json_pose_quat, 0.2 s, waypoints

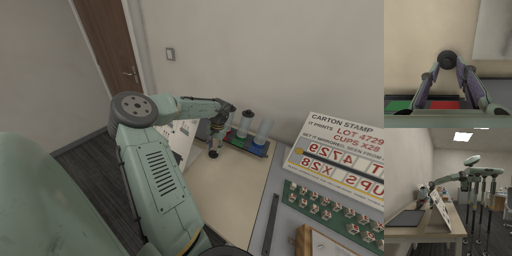R 685 236 60, 0 0 -100, -1 100 0, 38. Base. Head 36 38. Camera 226 51 573, 64 46 -62, 59 -81 0
{"arm": {"position": [0.685, 0.236, 0.060], "rotation": [0.001, -0.003, 1.000, -0.001], "gripper": 0.038}, "base": [0.000, 0.000, 0.000], "head": [0.628, 0.664]}

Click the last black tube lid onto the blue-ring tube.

{"arm": {"position": [0.683, 0.234, 0.043]}}
